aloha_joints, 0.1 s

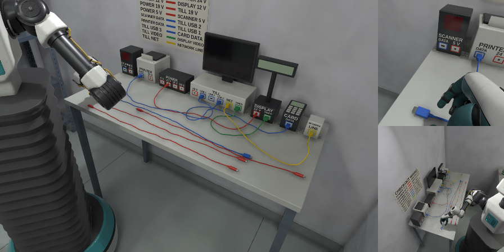R joints -42 35 131 -11 -51 98, 305 -325 60, 39 31 -87, 63 -77 0, 16, tips 14 25 124, 15 69 126, 7 43 74, -10 40 66, -21 39 59. Torso joints 433. Base. Camera -1001 -378 695, 76 -27 -59, -31 -95 3
[-0.737, 0.603, 2.295, -0.197, -0.895, 1.704, 0.17, 0.014, 0.025, 0.124, 0.015, 0.069, 0.126, 0.007, 0.043, 0.074, -0.010, 0.040, 0.066, -0.021, 0.039, 0.059, 0.433, 0.000, 0.000, 0.000]

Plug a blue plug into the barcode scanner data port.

[-0.742, 0.611, 2.294, -0.200, -0.889, 1.715, 0.17, 0.015, 0.024, 0.125, 0.015, 0.069, 0.126, 0.007, 0.043, 0.074, -0.010, 0.040, 0.066, -0.021, 0.039, 0.059, 0.433, 0.005, 0.008, 0.010]
